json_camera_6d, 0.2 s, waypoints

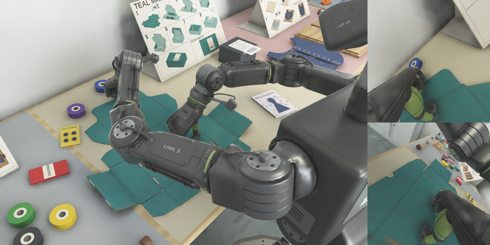R 2 74 948, -2 76 65, -76 41 -51, 29, tips 15 16 107, 16 78 107, 6 43 75, -10 40 67, -22 39 60. L -209 -72 1115, 3 80 60, 65 44 -62, 33, tips 15 -16 107, 15 -84 108, 6 -43 74, -10 -40 66, -21 -39 60. Base. Camera 669, 2 -76 -65
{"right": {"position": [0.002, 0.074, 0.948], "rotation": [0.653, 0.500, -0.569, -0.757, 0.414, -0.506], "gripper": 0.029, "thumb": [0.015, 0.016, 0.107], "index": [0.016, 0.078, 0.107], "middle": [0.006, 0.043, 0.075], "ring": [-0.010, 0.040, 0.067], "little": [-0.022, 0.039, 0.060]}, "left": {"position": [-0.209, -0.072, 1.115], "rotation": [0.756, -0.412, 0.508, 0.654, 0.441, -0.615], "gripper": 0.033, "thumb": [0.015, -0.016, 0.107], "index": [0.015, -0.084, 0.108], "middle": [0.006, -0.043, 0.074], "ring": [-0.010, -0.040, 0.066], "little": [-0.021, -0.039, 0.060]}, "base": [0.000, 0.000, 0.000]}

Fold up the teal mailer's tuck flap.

{"right": {"position": [0.002, 0.086, 0.963], "rotation": [0.659, 0.491, -0.571, -0.752, 0.420, -0.507], "gripper": 0.034, "thumb": [0.009, 0.015, 0.107], "index": [0.015, 0.083, 0.109], "middle": [0.006, 0.043, 0.074], "ring": [-0.010, 0.040, 0.067], "little": [-0.021, 0.040, 0.060]}, "left": {"position": [-0.205, -0.064, 1.114], "rotation": [0.756, -0.410, 0.511, 0.654, 0.425, -0.626], "gripper": 0.018, "thumb": [0.015, -0.016, 0.107], "index": [0.017, -0.068, 0.107], "middle": [0.006, -0.043, 0.074], "ring": [-0.010, -0.040, 0.065], "little": [-0.021, -0.038, 0.060]}, "base": [0.000, 0.000, 0.000]}
